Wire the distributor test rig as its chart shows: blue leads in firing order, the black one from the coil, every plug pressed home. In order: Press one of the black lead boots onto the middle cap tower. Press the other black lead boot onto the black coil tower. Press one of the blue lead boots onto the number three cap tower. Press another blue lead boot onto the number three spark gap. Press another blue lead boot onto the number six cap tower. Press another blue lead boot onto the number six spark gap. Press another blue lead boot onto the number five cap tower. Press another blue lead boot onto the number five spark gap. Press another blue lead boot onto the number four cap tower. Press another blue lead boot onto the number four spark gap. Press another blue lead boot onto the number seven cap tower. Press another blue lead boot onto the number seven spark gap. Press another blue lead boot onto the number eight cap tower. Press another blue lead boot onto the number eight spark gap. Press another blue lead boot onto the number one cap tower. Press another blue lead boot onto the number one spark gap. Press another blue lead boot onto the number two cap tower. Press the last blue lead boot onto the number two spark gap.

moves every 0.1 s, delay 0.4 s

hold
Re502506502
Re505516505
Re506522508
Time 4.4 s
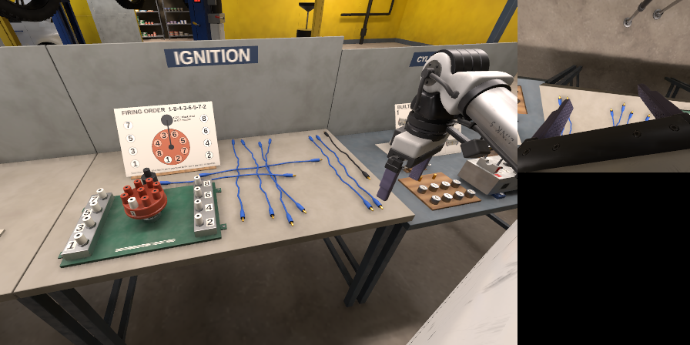C536 R578582345500600499416500446110e573548259 E467537

Re506524509
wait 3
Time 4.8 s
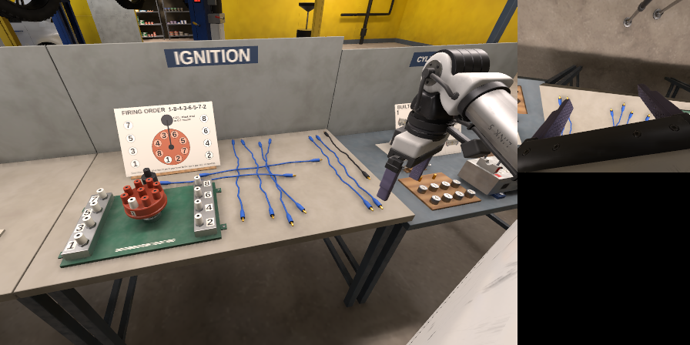C536 R578582345500600500416500446110e574551260 E467537

hold
B505498498
B513495494
B522491489
B530487485
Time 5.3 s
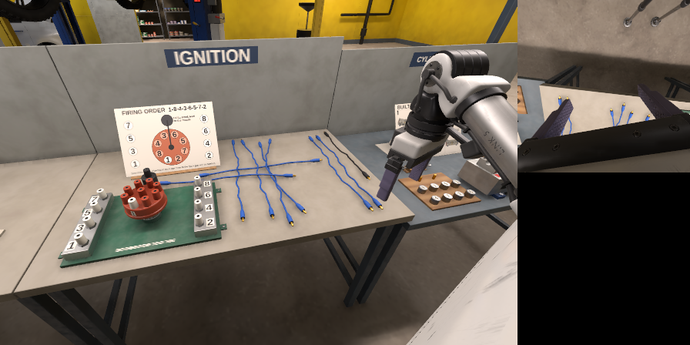C536 R578582345500600499416500446110e576558262 E467537

B538484481
B545481478
B551478475
B556476472
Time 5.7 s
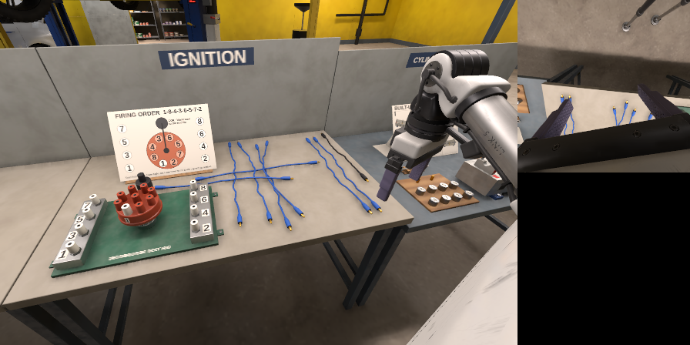C536 R578582345500600500416500446110e576558262 E467537

B560474470
B563473468
B565472468
B566471467
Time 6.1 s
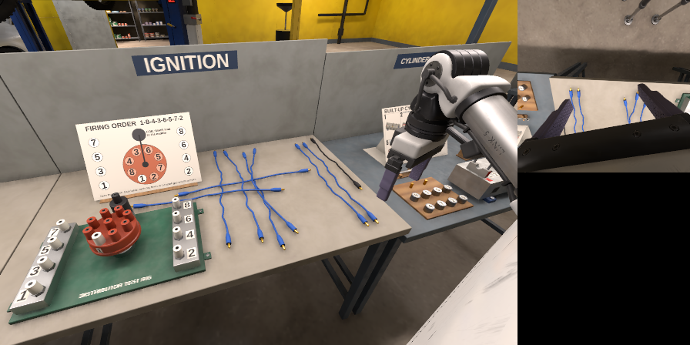C536 R578582345500600500416500446110e576558259 E467537

B565471467
B564472468
B562473470
B558475471
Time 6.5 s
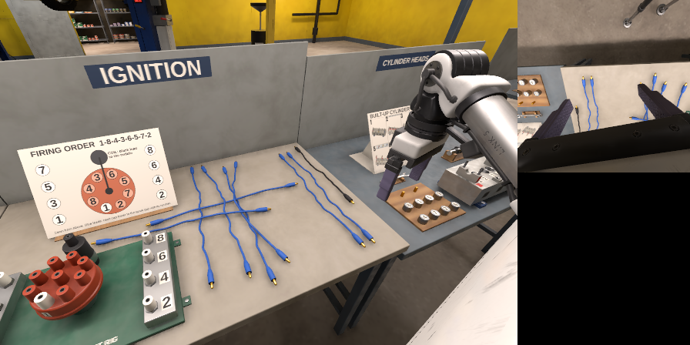C536 R578582345500600499416500446110e576558259 E467537

B553477473
B547480476
B541483480
B533486484
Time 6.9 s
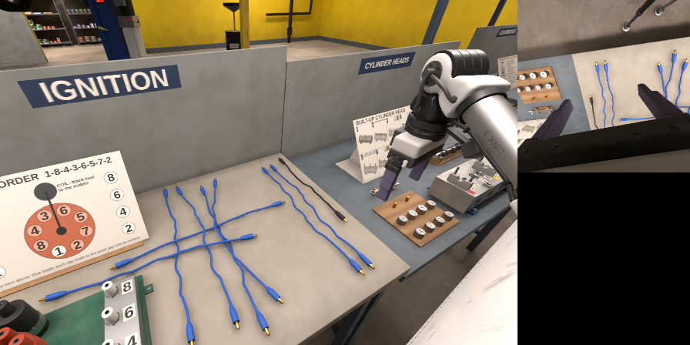C536 R578582345500600499416500446110e576558259 E467537

B525490487
B517493491
B509497496
hold
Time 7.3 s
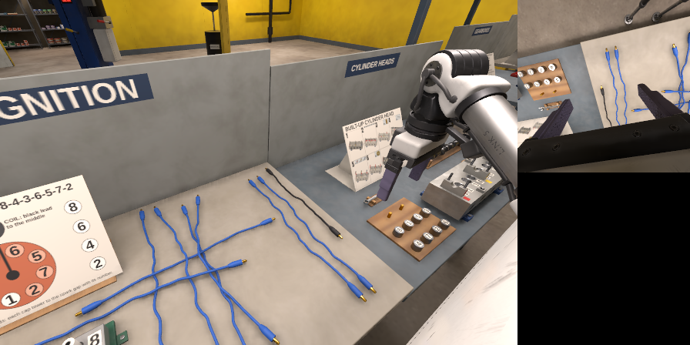C537 R578582345500600499416500446110e576558260 E467537

hold
hold
hold
hold
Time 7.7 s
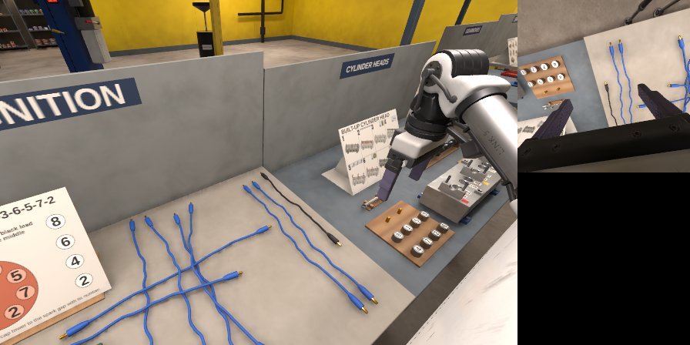C537 R578582345500600499416500446110e576558262 E467537

hold
hold
E504501
E524508
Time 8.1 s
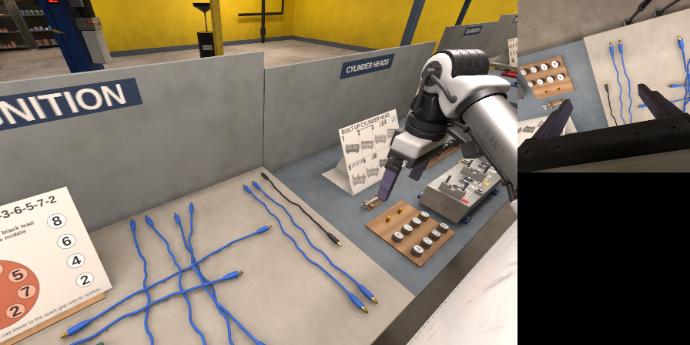C536 R578582345500600499416500446110e576558262 E467537

E555518
E586528
E603534
E599533
E575525
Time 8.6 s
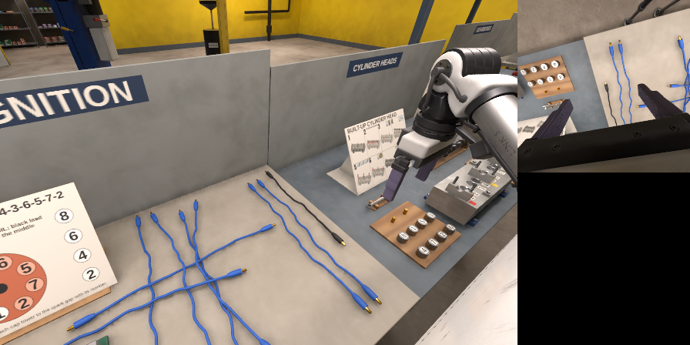C537 R583582342500600499413500450110e577557259 E469537

hold
hold
hold
hold
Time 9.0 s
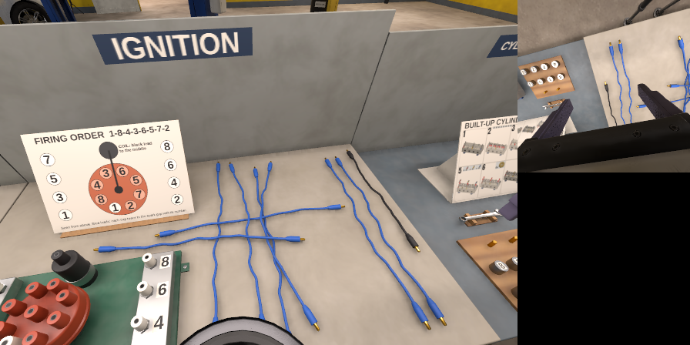C545 R621579302500600499401500488110e583555227 E492545

hold
hold
hold
hold
R501500501
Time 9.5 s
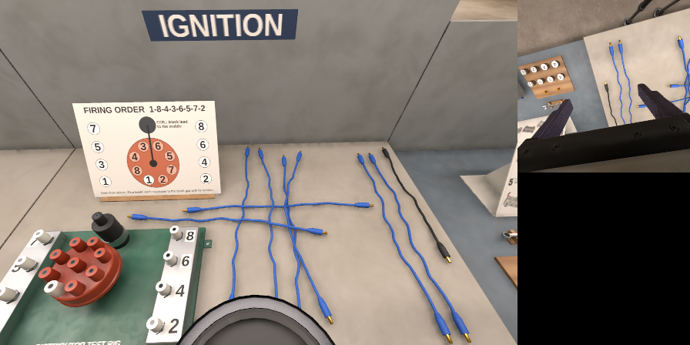C547 R628578289500600499400500499110e583554219 E498547

R502500502501498499500
R504500503502497498500
R506501503502496497500e502507500
R508501504503495496500e503509501
R509501506503493496500e503510502
R511500507504492495500e503511502
R513500508504491493500e503512501
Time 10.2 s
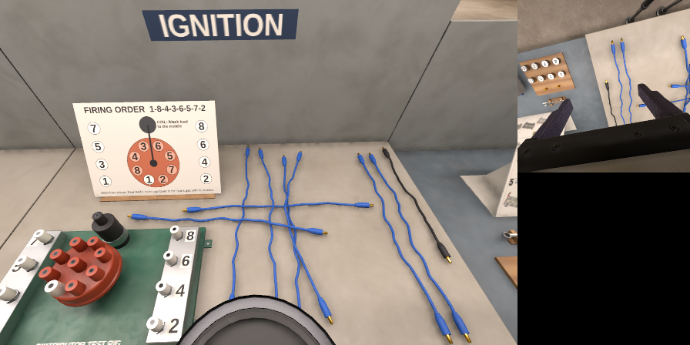C547 R629578290503600501400503495110e583555219 E498547

R515500508505491492500e504514502
R516499509505490491500e503515501
R518499508505489491500e504518503
R520498509505488489500e504519503
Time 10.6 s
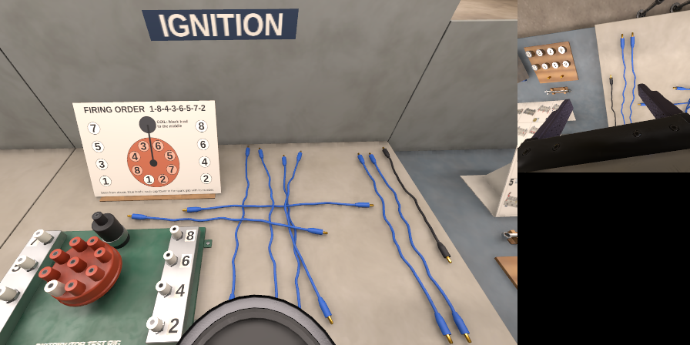C547 R633578292508599506401509486110e584558220 E498547

R522497509505488488500e504522505
R524497508505488487500e504524506
R525496507505488486500e503525505
R526494507505488485500e503525506
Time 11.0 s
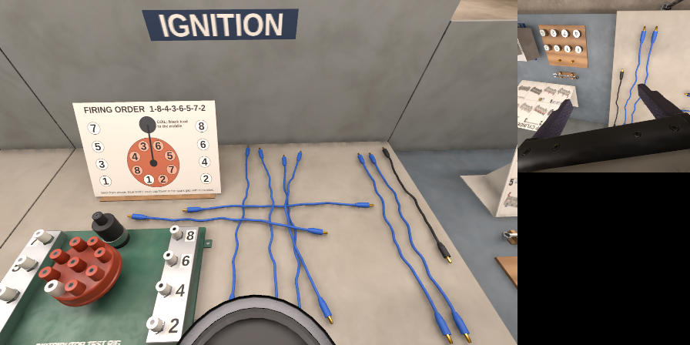C547 R640578296519597516407523472110e585565221 E498547

R527493507505487484500
R527490509507487483500e501531510
R525487510509488483500e502536517
R521486514510488484500e501536521
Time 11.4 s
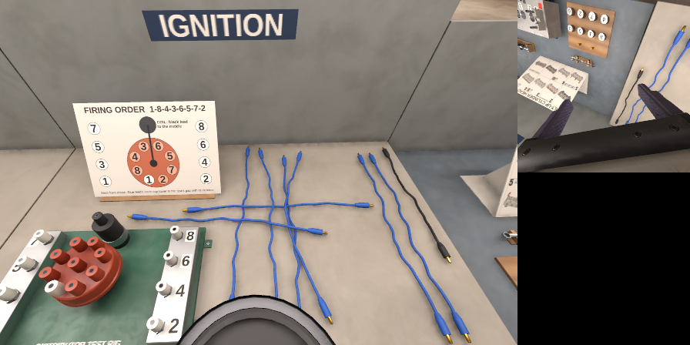C547 R650577299533590527419542458110e587574223 E498547

R515483517513488486500e500531521
R508479522517489490500e499528524
R501475526521489494500e499523526
R495472529524488497500e498521528
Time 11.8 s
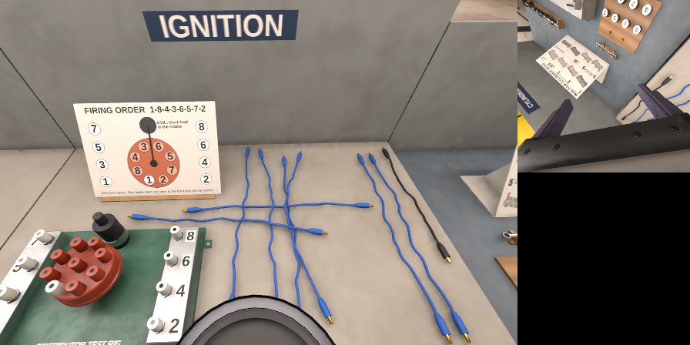C547 R661572303547577543440563451110e588586228 E498547

R490469529526488499500e497520530
R488467527528488502500e495519532
R488467522530488503500e494518532
R491470515531489504500e492519533
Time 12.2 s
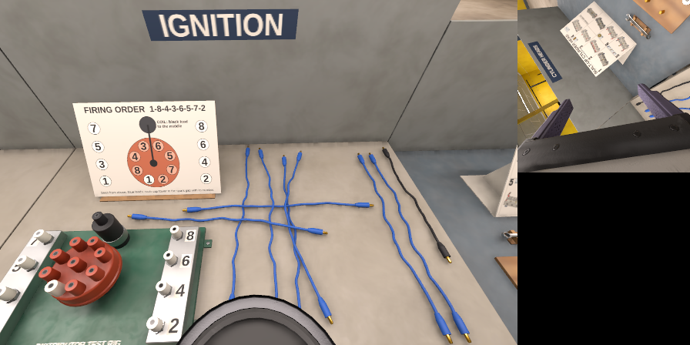C547 R664563313546557569458582461110e588597238 E498547

R494474508532491505500e490522532
R497479502532492506500e488522532
R501484496533493507500e485522532
R504488492533493508500e483520533
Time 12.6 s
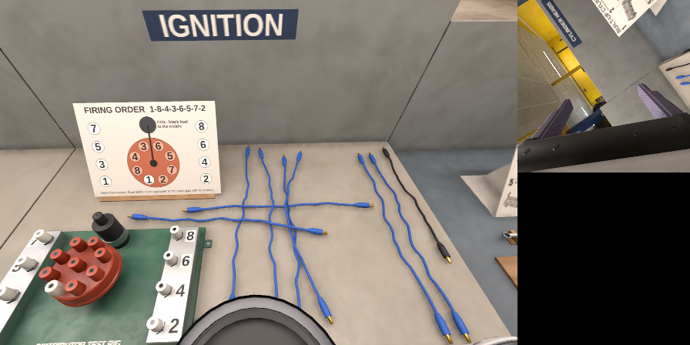C547 R659548324529518594460591495110e586606254 E498547

R504492490534494509500e481520534
R502493490536494509500e478520536
R498491490537494508500e476516540
R494487490538494507500e474510543
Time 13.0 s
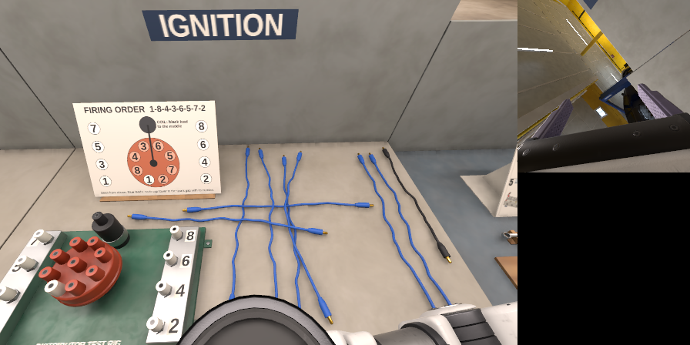C547 R659541323520481596452583527110e582613264 E498547

R488481489537494505500e473504544
R483477486536495503500e472499545
R477473480535497501500e471493546
R471471472534500499500e469487547
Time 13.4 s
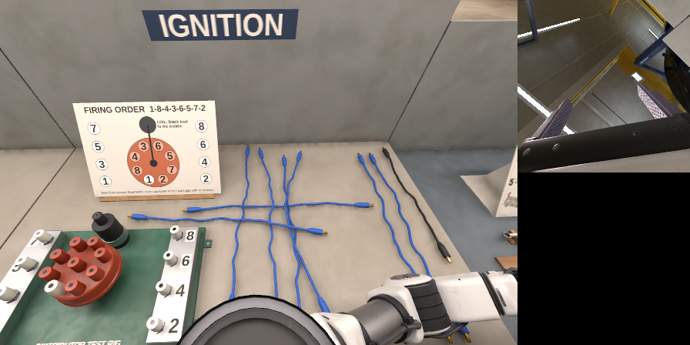C547 R659538319517437576440554558110e573621279 E498547

R465471462533503498500e466482547
R461477453532506497500e463477547
R457486447531510498500e460472546
R456499444530513500500e454469544
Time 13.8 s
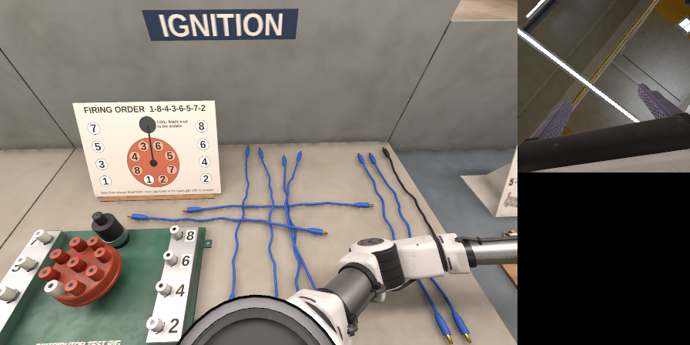C547 R651528312516408537434517573110e562621297 E498547

R457514445529514503500e451466540
R458530450527515507500e447466535
R459544457525515512500e441466531
R459555465521514516500e439466525
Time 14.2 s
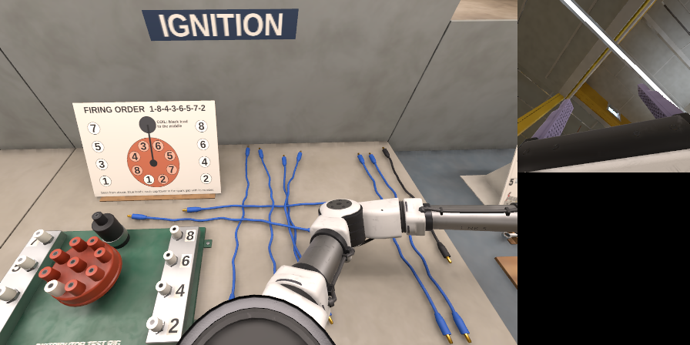C547 R633522290516402486445480581110e542610321 E498547

R461564474518513521500e437465519
R472573488513512532500e436461513
R501581510506507548500e443461507
R534578533498499555500e463467503
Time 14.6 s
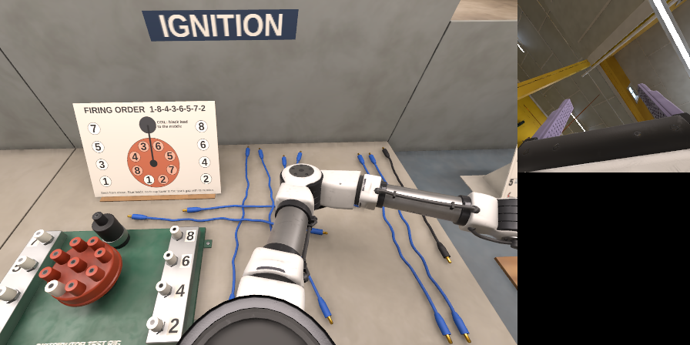C547 R618536274522414454465449578110e525600331 E498547

R554566549492492553500e486478501
R559555557488488547500e502487500
R555549561484485542500e507491501
R547545562482484539500e512493501
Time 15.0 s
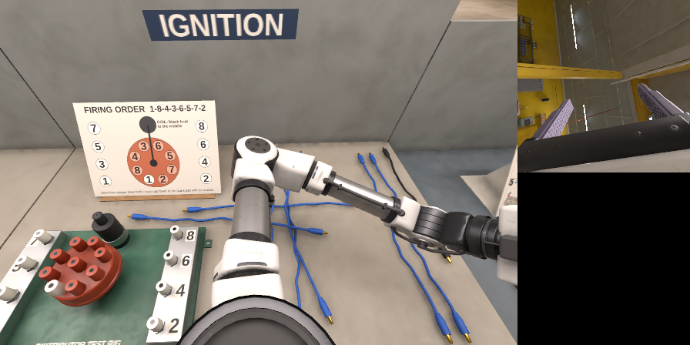C547 R614568273555443439510432573110e499586338 E498547

R539545560481483538500e512498500
R530541559479482535500
R520539554478481533500
R512540549477481532500
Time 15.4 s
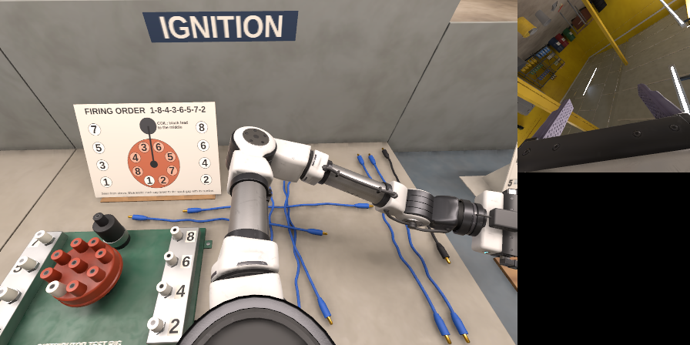C547 R637592297590483459533464587110e497580338 E498547

R505535545476481530500
R498533540476480528500e512503500
R492530534477480526500
R488527528478481525500
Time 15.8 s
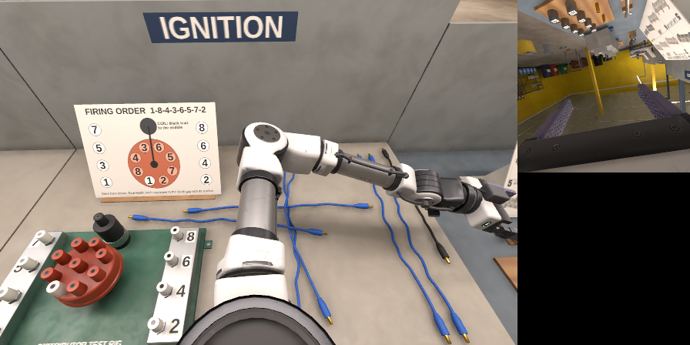C547 R648611320596522482517507598110e503578338 E498547

R485523522479482524500e514495499
R483520516479482523500
R480517511479482522500e513498499
R479513507480483521500
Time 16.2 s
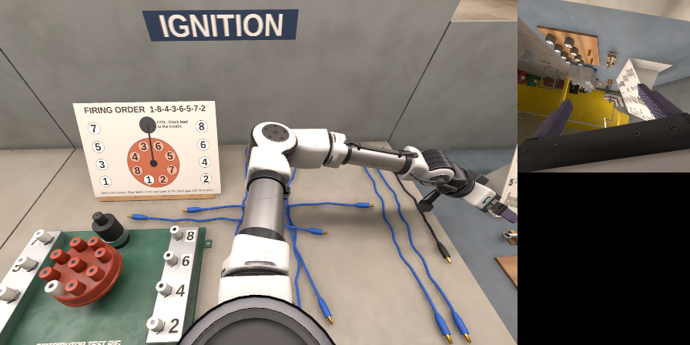C547 R647624336584555494480540590110e507578338 E498547

R479509503482484520500e511497498
R478505500483486520500e509497498
R478502497483487519500e509498498
R479498496484487518500e509495498
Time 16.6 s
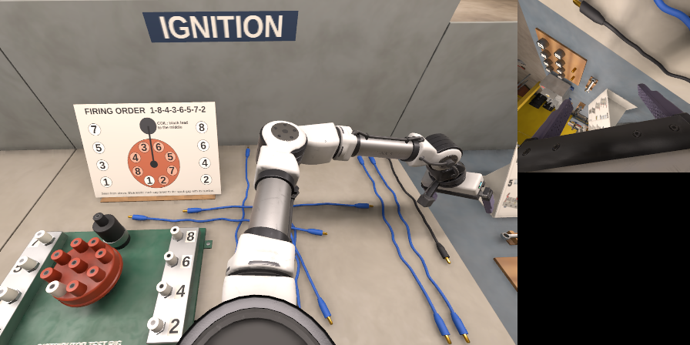C547 R638634342560579491441552561110e513577337 E498547

R480498495486488517500e508498498
R482495494487490516500e509497498
R482495493488491515500e507498498
R483493492488491514500e508500499
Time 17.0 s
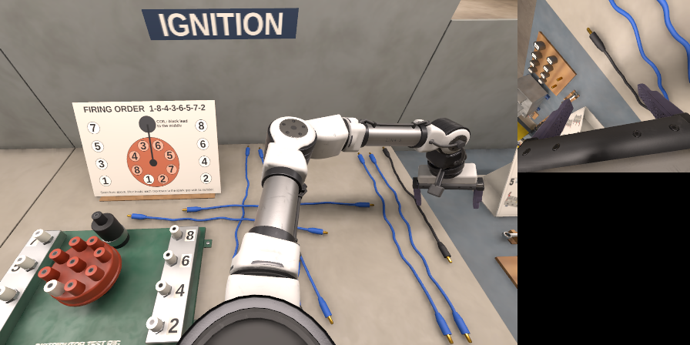C547 R630633342542589482419545538110e516574336 E498547

R484492492489492513500
R486491493491494512500
R486492493492495511500
R488491494492495510500
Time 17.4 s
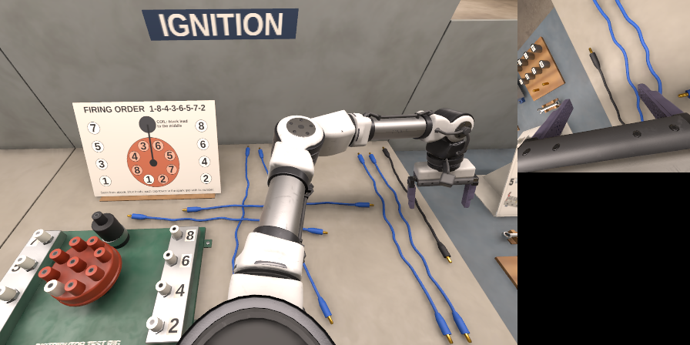C547 R622631340525592470406531517110e519573336 E498547

R489491495493496509500
R491492496494497508500e504502498
R492493496495497507500e503504499
R493494496496498506500
